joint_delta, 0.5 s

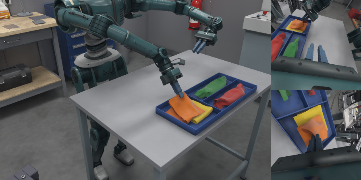R joints 92 4 -124 74 -125 50 16, 614 0 80, 63 2 -77, 76 -18 62, 3. L joints 69 66 -77 78 -39 75 -91, 485 286 188, 2 -84 -54, -100 -1 -2, 15. Torso joints 468. Base. Camera 1202 -807 665, -65 58 -49, 68 74 -2

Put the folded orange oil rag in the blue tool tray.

R488504478519465492495497 B500500500
